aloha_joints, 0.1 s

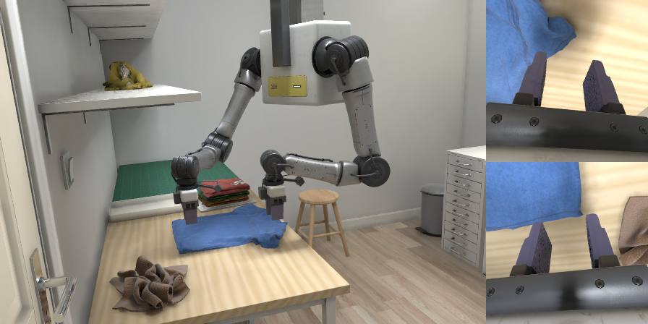R joints 29 6 -45 78 25 -95 64, 491 -44 119, -1 0 -100, 37 93 0, 42. L joints -12 10 -28 120 3 -105 9, 267 121 119, 0 0 -100, 37 93 0, 44. Torso joints 531. Base. Camera 1050 1096 576, -55 -80 -22, -81 58 -6
[-0.216, 0.173, -0.494, 2.097, 0.051, -1.825, 0.156, 0.47, 0.503, 0.110, -0.786, 1.365, 0.428, -1.662, 1.109, 0.45, 0.531, 0.000, 0.000, 0.000]

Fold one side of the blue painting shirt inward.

[-0.220, 0.177, -0.486, 2.023, 0.054, -1.745, 0.155, 0.47, 0.529, 0.075, -0.792, 1.221, 0.417, -1.565, 1.065, 0.45, 0.531, 0.000, 0.000, 0.000]
